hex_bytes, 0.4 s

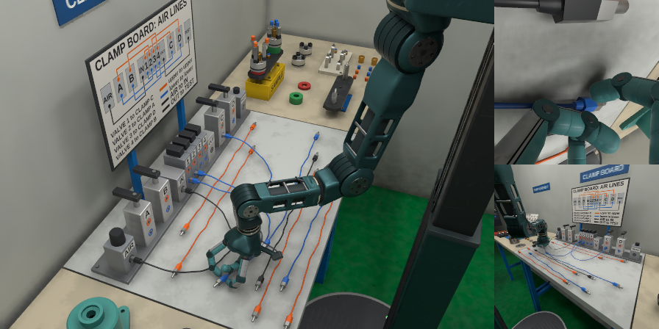R -51 976 714, -41 82 -41, -58 -57 -58, 33, tips 0 29 106, 20 11 136, -19 11 136. Base. Camera 973, 0 64 77, 100 0 0

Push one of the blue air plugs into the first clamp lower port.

800800800800800800EF980080480D75879F79C8A879F79D800800800
